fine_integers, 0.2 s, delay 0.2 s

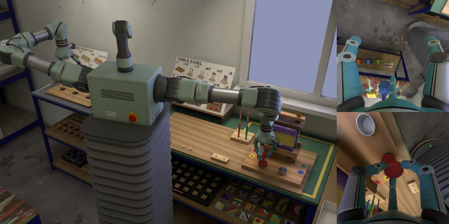R 232 -594 118, -2 1 -100, -30 95 1, 38, tips 0 -25 145, 25 14 146, -25 14 146. L 243 459 441, 0 0 -100, 48 -88 0, 142, tips 0 82 147, 71 -41 147, -71 -41 147. Base. Camera -1136 -600 1131, 81 29 -50, 32 -95 -3
23236,-59446,11785,4718,-30823,-171,3819,0,-2471,14540,2450,1380,14601,-2485,1385,14567,24284,45929,44094,30416,7716,-19,14210,0,8199,14658,7111,-4102,14653,-7107,-4099,14655,0,0,0

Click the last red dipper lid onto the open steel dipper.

21704,-69355,9269,4411,-30855,-37,2336,0,-168,13379,-505,-383,12898,459,-360,12863,24287,45894,44100,30414,7713,-26,14210,0,8201,14656,7112,-4102,14652,-7112,-4101,14653,-1,-2,-1
